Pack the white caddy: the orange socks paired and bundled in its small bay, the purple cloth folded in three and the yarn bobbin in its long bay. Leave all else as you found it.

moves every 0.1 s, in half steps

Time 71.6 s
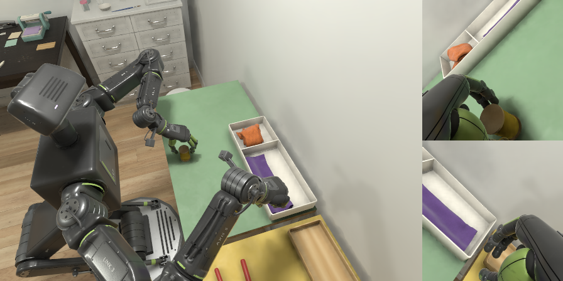C549 R532668334500600500589500545022t515528624i524566625m506565625r490540566l479539560e465646267 L464700407505600500401505491046t515484625i524423626m507424625r490460566l478461560e432644481

Lt500490500i500513500m500512500
Lt500490500i500513500m500512500
Lt500489500i500513500m500512500
Lt500488500i500507500m500505500
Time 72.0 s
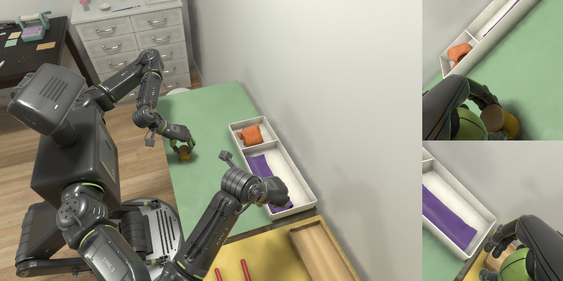C549 R532668334500600500589500545022t515528624i524566625m506565625r490540566l479539560e465646267 L464700407505600500401505491024t515475625i524435626m507437625r490460566l478461560e432644481

Lt500501499i500501499m500505500
Lt501494498i499506498m499502499
Lt502487496i498509497m499505497r500500497l501500497
Lt502481494i498510497m499506496
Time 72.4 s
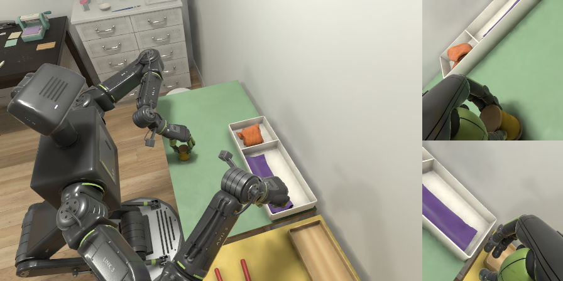C549 R532668334500600500589500545022t515528624i524566625m506565625r490540566l479539560e465646267 L464700407505600500401505491019t515473624i524438625m506440625r490460564l479461558e432644481

Lt502482495m500506497r500500497
L498484501r500500497l501500497
L498456501m500507498e491468500
L498434501r500500497e485454501
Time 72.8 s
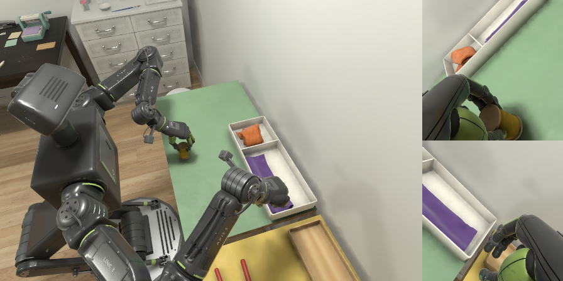C549 R532668334500600500589500545022t515528624i524566625m506565625r490540566l479539560e465646267 L464694407505600500401505491018t515471624i524439625m506440625r490460561l479461555e431641481

L498428501r500499497l500500498e484456499
L496446502
L496476502
L498494501t501484495r500499498l500499498
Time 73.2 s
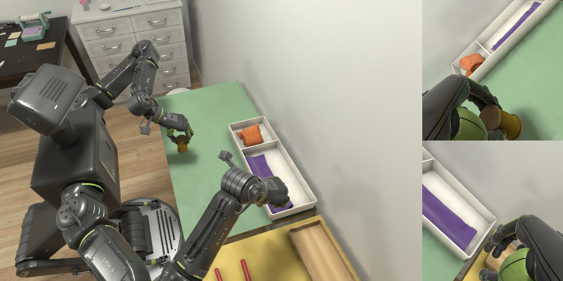C549 R532668334500600500589500545022t515528624i524566625m506565625r490540566l479539560e465646267 L464685407505600500401505491018t515471624i524439625m506440625r490459558l479461553e428634481

hold
L498498501
L513494500r499499499l500499499
L541484498500502500500
